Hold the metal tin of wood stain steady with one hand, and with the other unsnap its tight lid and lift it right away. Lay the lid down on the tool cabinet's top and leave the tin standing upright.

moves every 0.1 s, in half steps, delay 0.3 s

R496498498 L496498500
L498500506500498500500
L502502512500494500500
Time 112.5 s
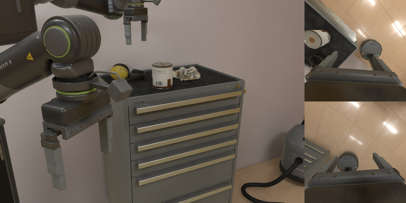C520 R470569351500600500454500411110e405539375 L485538525500600500454500411110e453506587

L509508525500486500500
L517516542500476500500
L525524558501470498500
L533532575501470498500
L538534584500470500500
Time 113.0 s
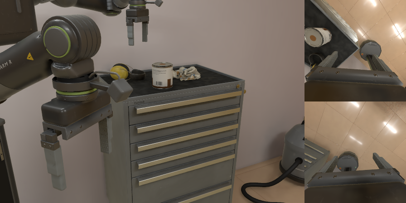C520 R470569351500600500454500411110e405539375 L487540529499600500461500408110e451502589

L540534584500470500500
R498500499 L540534584501470498500
L540536584501472498500
L538536585501472498500
R496498500 L537534583501470498500
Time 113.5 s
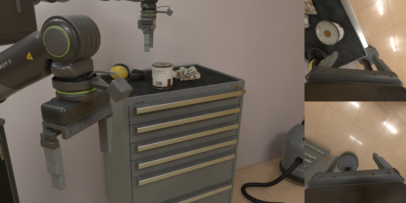C520 R470569351500600500454500411110e405539375 L498550550499600500489500401110e442485596

L531530574501470498500
L525526558500472500500
L517518542500476500500
L510510524503484499500
L502502512503492499500
